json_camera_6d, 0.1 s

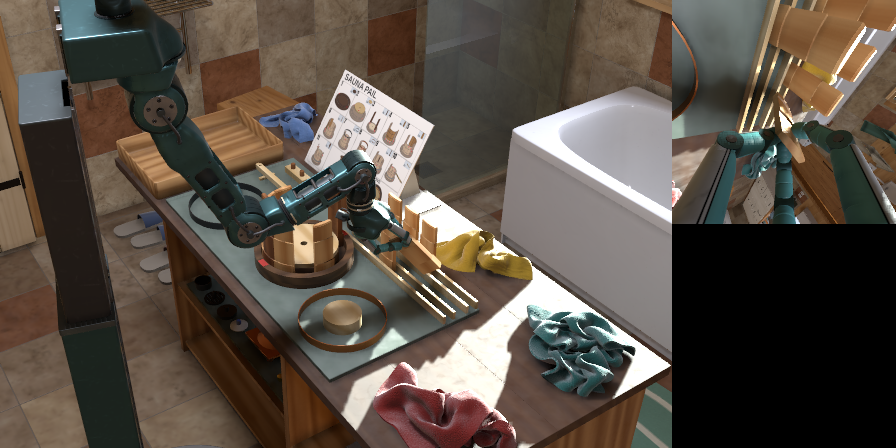R 149 42 2013, 64 46 61, 66 -73 -15, 9, tips 0 -10 149, 16 9 153, -8 5 150. Base. Camera 2184, -1 -83 -56
{"arm": {"position": [0.149, 0.042, 2.013], "rotation": [-0.378, -0.499, 0.780, 0.665, -0.733, -0.147], "gripper": 0.009, "thumb": [0.000, -0.010, 0.149], "index": [0.016, 0.009, 0.153], "middle": [-0.008, 0.005, 0.150]}, "base": [0.000, 0.000, 0.000]}

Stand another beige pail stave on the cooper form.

{"arm": {"position": [0.131, 0.036, 2.023], "rotation": [-0.094, -0.640, 0.763, 0.732, -0.564, -0.383], "gripper": 0.000, "thumb": [0.000, -0.006, 0.148], "index": [0.000, 0.000, 0.145], "middle": [-0.001, 0.001, 0.145]}, "base": [0.000, 0.000, 0.000]}
